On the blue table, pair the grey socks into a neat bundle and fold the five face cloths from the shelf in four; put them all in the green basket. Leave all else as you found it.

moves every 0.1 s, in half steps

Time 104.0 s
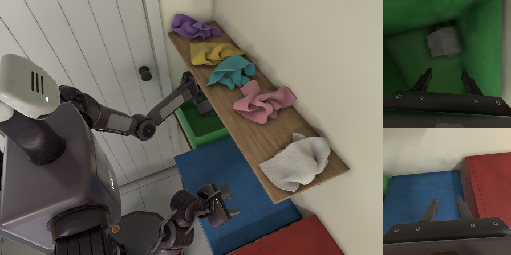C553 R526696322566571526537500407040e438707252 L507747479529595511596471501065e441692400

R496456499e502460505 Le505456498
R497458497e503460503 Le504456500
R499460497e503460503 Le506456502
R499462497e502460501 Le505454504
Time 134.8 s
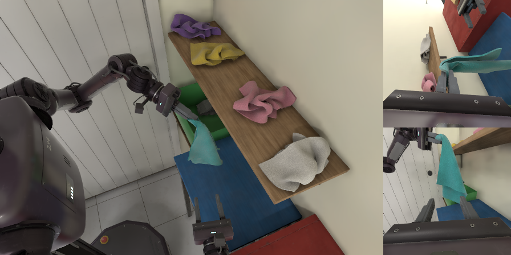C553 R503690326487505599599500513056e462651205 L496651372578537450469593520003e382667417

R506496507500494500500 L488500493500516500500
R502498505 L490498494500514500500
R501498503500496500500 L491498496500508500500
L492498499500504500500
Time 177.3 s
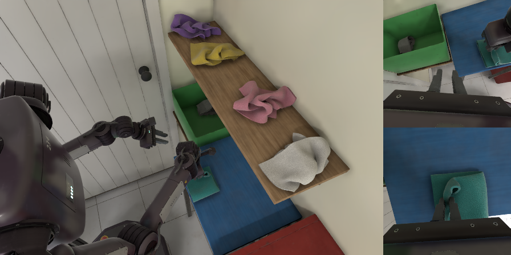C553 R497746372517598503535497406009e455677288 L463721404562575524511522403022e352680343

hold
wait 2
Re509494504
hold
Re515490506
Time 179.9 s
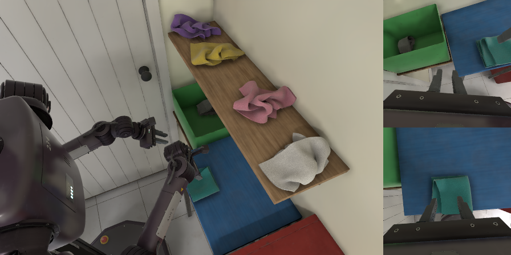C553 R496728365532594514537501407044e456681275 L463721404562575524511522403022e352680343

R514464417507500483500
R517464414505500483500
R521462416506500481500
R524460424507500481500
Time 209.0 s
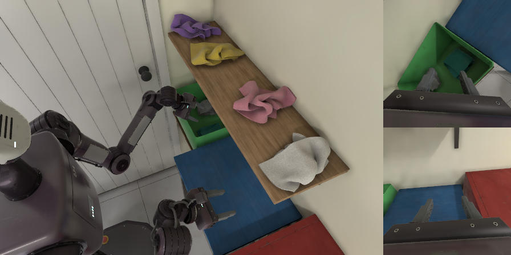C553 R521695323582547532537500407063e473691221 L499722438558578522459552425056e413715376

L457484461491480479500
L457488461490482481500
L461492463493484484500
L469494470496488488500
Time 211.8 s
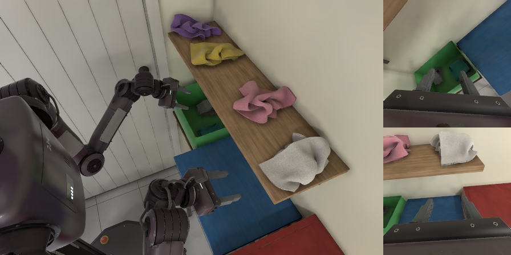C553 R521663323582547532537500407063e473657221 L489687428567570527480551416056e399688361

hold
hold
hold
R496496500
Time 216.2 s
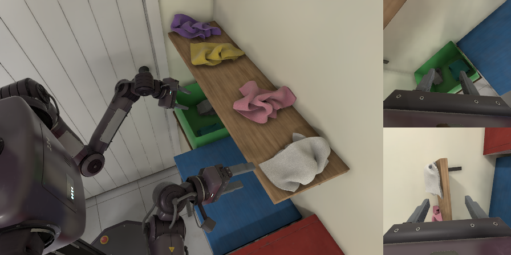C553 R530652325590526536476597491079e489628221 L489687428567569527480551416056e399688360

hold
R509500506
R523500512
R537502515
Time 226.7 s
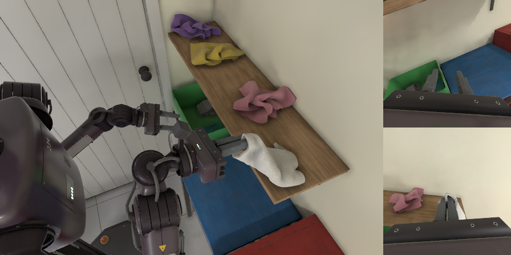C553 R525614327592512537539477411003e483654231 L480688400591540514500532405040e361683343

R488516497470496490500e496496488 L493500480496504494500e479494504
R492510499481498494500 L496500488e488496504
hold
hold
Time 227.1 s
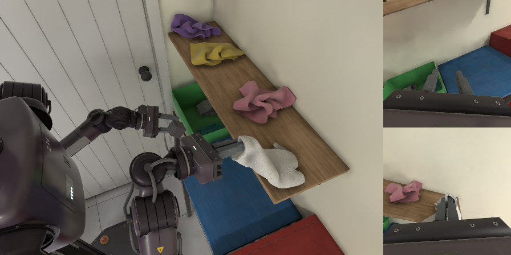C553 R524616327592513536539466414003e482652229 L479688398592538512500531405040e357682344

hold
hold
hold
R498496499 L497500503
hold
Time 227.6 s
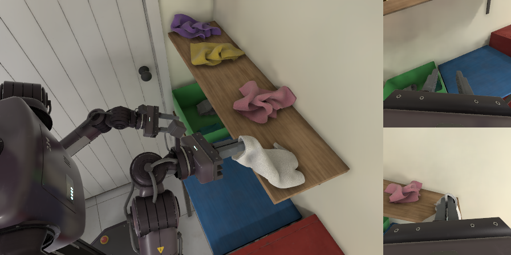C553 R525616327592513536539466414003e482653229 L479688398592538512500531405040e357682344

hold
hold
L498500499
R496500499498498499500
R494506500487498495500 L497500492497502497500
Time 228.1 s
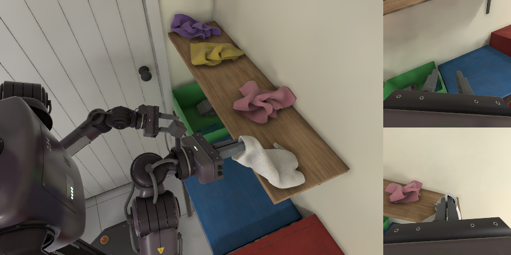C553 R524616327592514537539465415003e482654229 L479689398592538512500531405040e357682344

R490514498474496490500 L494500483496502494500
R488518497468496487500 L492500477496502494500
R488520497468496489500 L493498475496504494500
R493520497468496489500 L494498476494504493500
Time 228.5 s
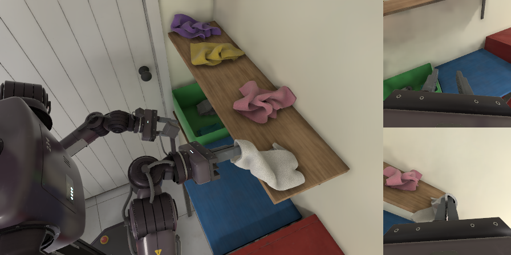C553 R523620326592514536538443427003e483649226 L478689393594534508499527404040e355680341

R493522501470494490500 L494500476494504493500e481492499
R495520502470492490500 L493500475494504493500e474490505
R494524504470490490500 L493500474494504493500e476490506
R494528504470488490500 L492500471494504493500
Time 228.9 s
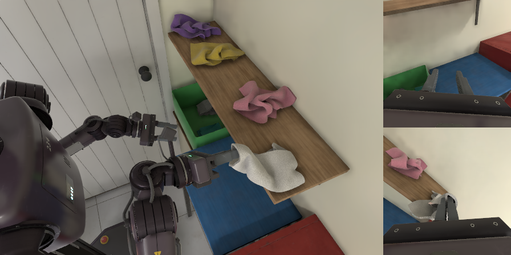C553 R522626327591515539536425445003e483645222 L477689388595530504497523403040e350678341

R494530504471486491500 L493500469494506493500
R495536507471484493500 L493500469492506493500
R496538505471484493500 L494500467491506494500
R496540505471484493500e507402471 L492500467491506494500
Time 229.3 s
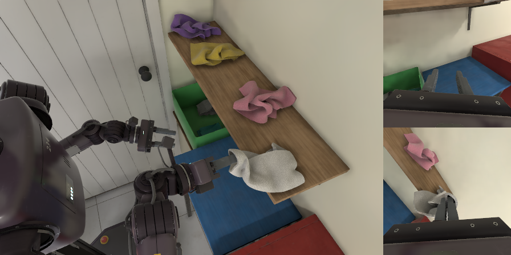C553 R521634328587519545536413467003e484632216 L476689381597526498494517402040e348676339

R495540502471484493500 L493500469494506493500
R495540502471484493500 L493502469494506493500e486494503
R495540502471484491500e494454487 L494500467491506494500e476494516
R497532503471484491500e495466491 L494500467491506494500e479492515
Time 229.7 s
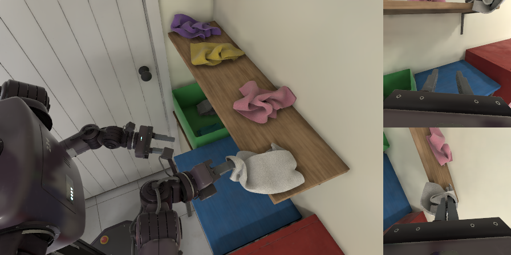C553 R521642328583524550532406491003e484617212 L475689373598521493490512401040e344674339

R497526503471484493500 L496500468491506494500
R494524504476482495500 L497500471493506495500
R492518503483476495500 L497500471495506496500
R492514503489470496500 L496500473495504496500
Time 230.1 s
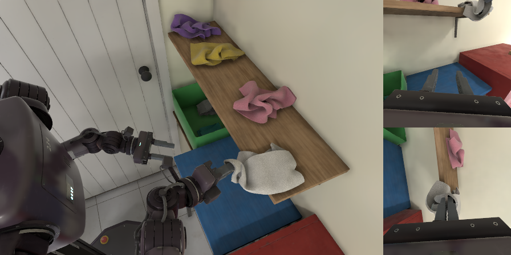C553 R520647329575529559528405512003e481615209 L475690367598517488486508401040e342672339

R488510504493468497500 L496500473495504496500
R488508504494466500500 L496498473497504497500
R488508504494466500500 L496500473497504497500
R486508503496466500500 L498500473495506496500
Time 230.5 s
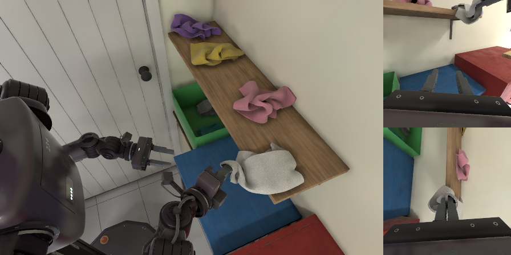C553 R518649329559532575523405522003e474615202 L475690360598514484484505402040e341670337

R484508502496466500500 L499500476
R485508500494466500500 L498500478497504497500
R483506500494466500500 L497500475495504496500
R481506499496466500500 L497500475494506498500
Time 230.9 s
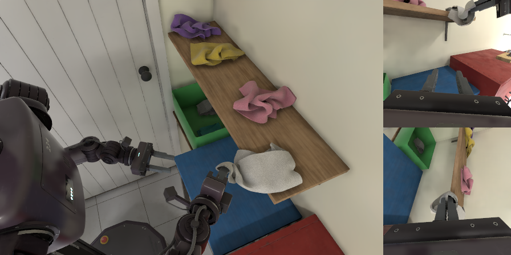C553 R515651329538535586516406531003e469615198 L475690355597511481480503402040e341670336

R481504499496466500500 L499500476496504499500
R482502497494468498500 L500500478497504497500
R484502498494472498500 L499500480497504497500
R486502499496478500500 L499500487
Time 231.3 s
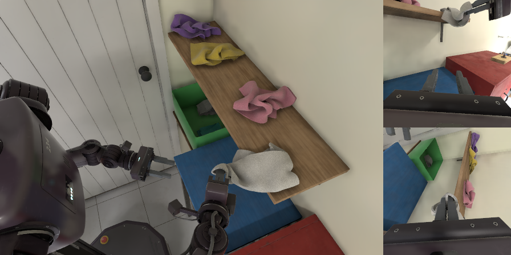C553 R512652328518537591508407537003e468615197 L476690350597509478477501403040e341670336

R489500500497484501500 L499500491498502499500
R493498501
hold
hold
hold
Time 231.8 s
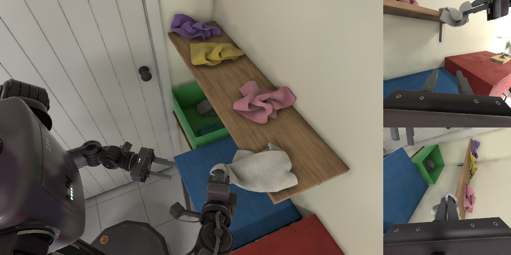C553 R512652328513538591507408537003e468614198 L476690349597509477477500403040e341670336

hold
L497498501
hold
R497500503
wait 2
R492492499501496498500
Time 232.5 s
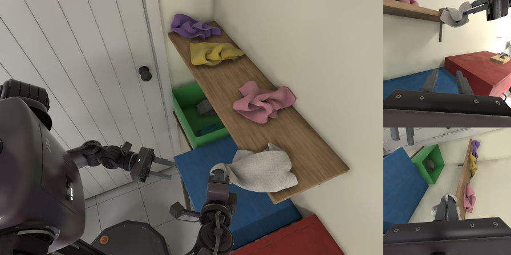C553 R512652329513538591507408537003e468614198 L476690349597509477477500403040e341670336

R483486493501494498500
R474478490501492498500
R466472488503490499500
R465470486503488499500
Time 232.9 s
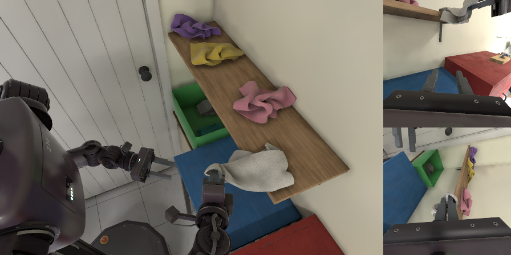C553 R507648326509537593504407536003e465614195 L476690349597509477477500403040e341670336

R463472485503488499500
R464472488503490499500
R464474488501490498500
R463476485501488498500
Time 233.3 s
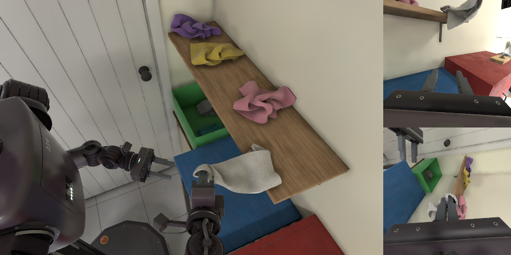C553 R500642323502535594500406535003e459614192 L476690349597509477477500403040e341670336

R461474484503488499500
R463476485502488501500
R461476484502488501500
R461476484503488499500
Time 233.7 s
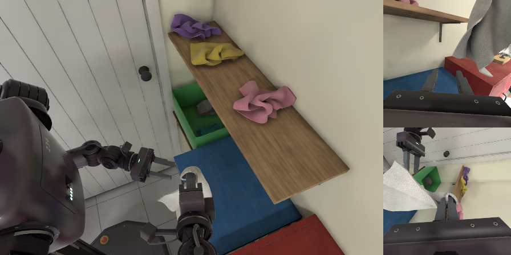C553 R492637319493534594497406534003e453615189 L476690349597509477477500403040e341670336

R460478486503488499500e476508490
R464480488503490499500e477512493 Le505500493
R468482487502490501500
R476486490502492501500
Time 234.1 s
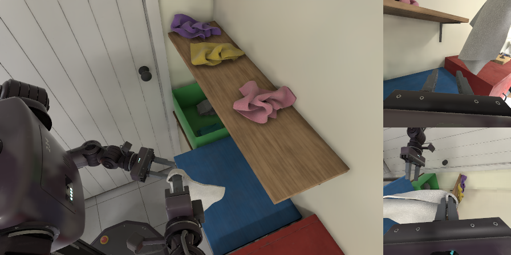C553 R485633316486532594495405532003e448616188 L476690349597509477477500403040e341670335

R481492494502496501500
hold
R493498501501498498500
hold
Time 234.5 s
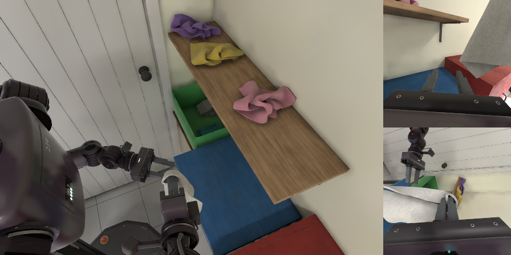C553 R482632315484531594494405531003e446617187 L476690349597509477477500403040e341670335

hold
hold
R497498501
hold
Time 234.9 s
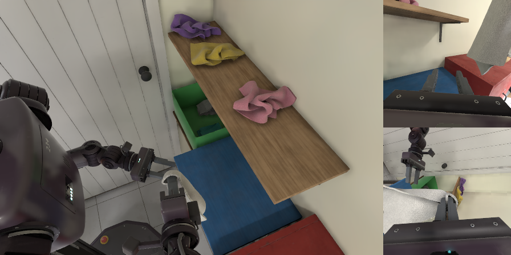C553 R483632315484531594494405531003e446617187 L476690349597509477477500403040e341670335

hold
hold
hold
hold
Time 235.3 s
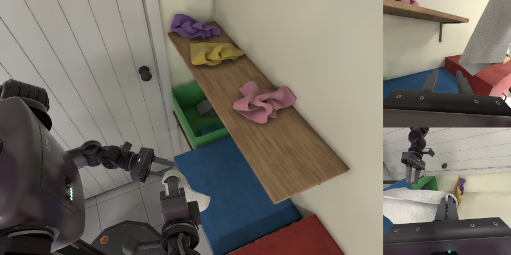C553 R483632315484531594494405531003e446617187 L476690349597509477477500403040e341670335

hold
hold
hold
hold
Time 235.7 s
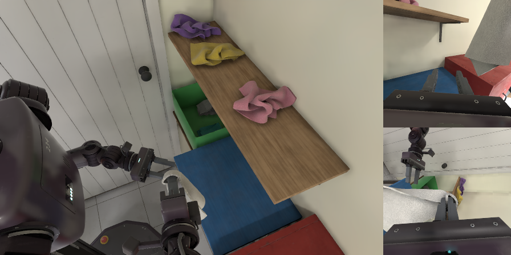C553 R483632315484531594494405531003e446617187 L476690349597509477477500403040e341670335

hold
hold
hold
hold
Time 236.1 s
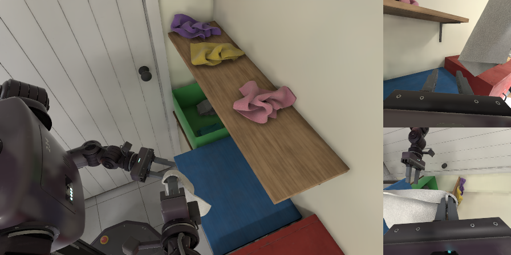C553 R483632315484531594494405531003e446617187 L476690349597509477477500403040e341670335

hold
hold
hold
hold
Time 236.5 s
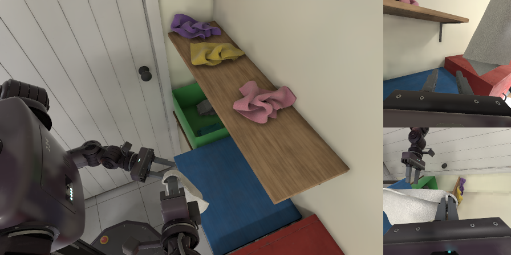C553 R483632315484531594494405531003e446617187 L476690349597509477477500403040e341670335

hold
hold
hold
hold
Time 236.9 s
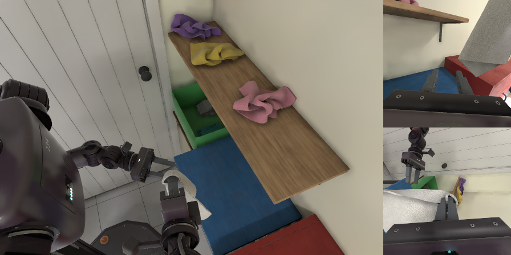C553 R483632315484531594494405531003e446617187 L476690349597509477477500403040e341670335

hold
hold
hold
hold
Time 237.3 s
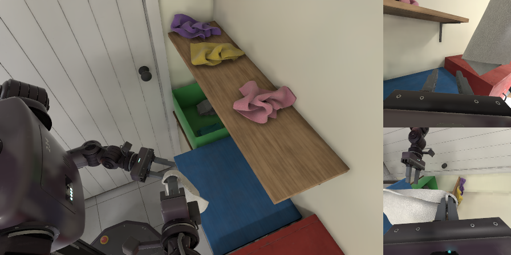C553 R483632315484531594494405531003e446617187 L476690349597509477477500403040e341670335

hold
hold
hold
hold
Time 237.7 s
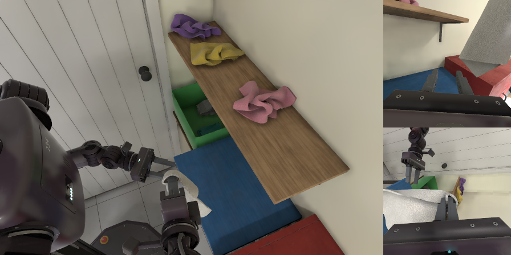C553 R483632315484531594494405531003e446617187 L476690349597509477477500403040e341670335

hold
hold
hold
hold
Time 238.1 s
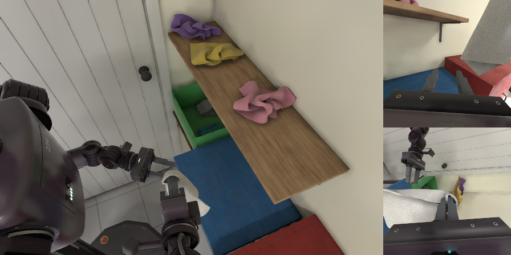C553 R483632315484531594494405531003e446617187 L476690349597509477477500403040e341670335

hold
hold
hold
hold
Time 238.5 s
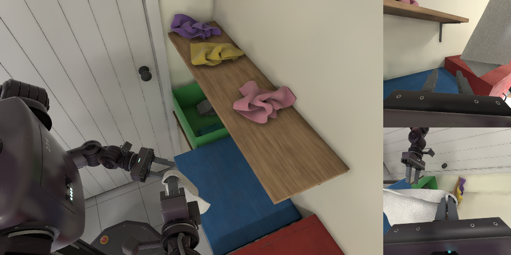C553 R483632315484531594494405531003e446617187 L476690349597509477477500403040e341670335

hold
hold
hold
hold
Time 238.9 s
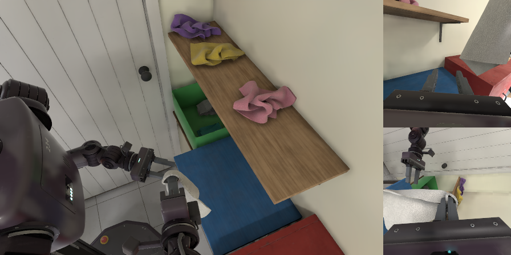C553 R483632315484531594494405531003e446617187 L476690349597509477477500403040e341670335

hold
R503504503496502500500
R509512506490504498500
R515520510482506497500
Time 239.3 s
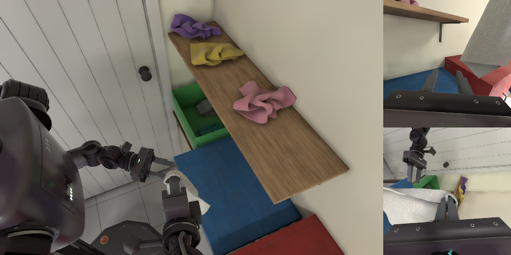C553 R484633315485534593494406534003e448616188 L476690349597509477477500403040e341670335

R521524513477510497500
R521526513475510498500
R521526513475510497500
R519526512475510497500
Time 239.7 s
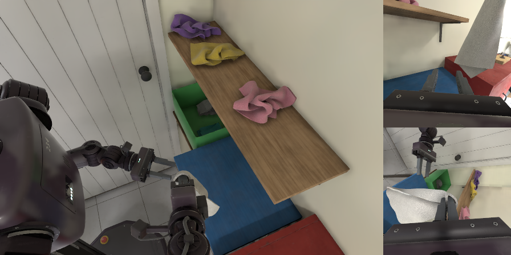C553 R489639318492550586496414550003e457613191 L476690349597509477477500403040e341670335

R520526510475510498500
R520524510475510498500
R519524512475510498500
R517524511475510498500
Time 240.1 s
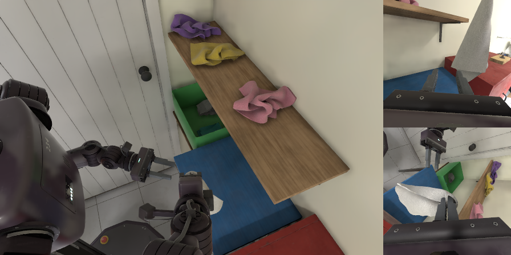C553 R494645320498565576500424565003e468609198 L476690349597509477477500403040e341670335

R518524509475510498500
R518522509476510501500
R515522510476510501500
R513522510476510501500
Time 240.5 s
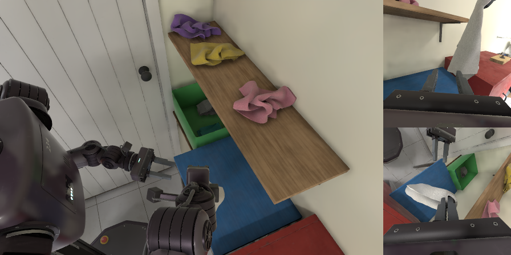C553 R498651322503578562505438578003e478604207 L476690349597509477477500403040e341669335

R514520508475510503500e539468552
R516520509475510503500e537466554
R514520508476510501500
R512520509476512501500
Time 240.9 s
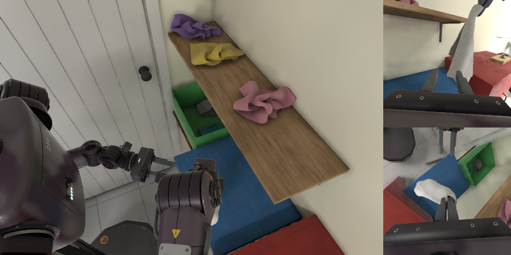C553 R502655323505588547513453587003e486598218 L476690349597509477477500403040e341669335

R512518509477512504500
R512516507477510504500
R510514506480508503500e516470552
R505510504485506500500e508470540
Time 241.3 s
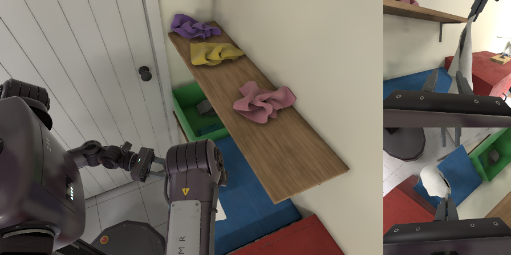C553 R506660325506595531521468593003e491593231 L476690349597509477477500403040e341669335

R501504503491504501500e502478527
R499500502496502500500
hold
hold
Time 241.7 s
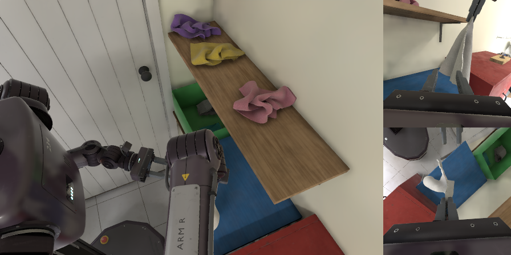C553 R506660325506596527523473593003e491590234 L476690349597509477477500403040e341669335

hold
hold
hold
hold
